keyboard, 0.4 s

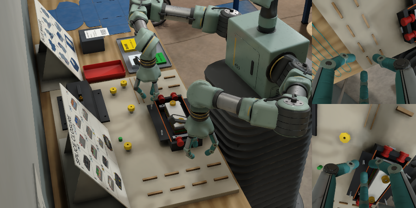R -54 1169 1518, 0 100 0, 100 0 7, 25, tips 0 -21 146, 18 10 146, -18 10 146. L 113 1122 1153, 0 100 0, -26 0 97, 44, tips 0 30 147, 26 -15 147, -26 -15 147. Base. Camera 1291, -2 62 78, 100 2 0

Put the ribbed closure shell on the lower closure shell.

R> a106 f3 w15 q4 x14 thumb 0 3 -1 index -3 -1 0 middle 3 -2 0 L> x1
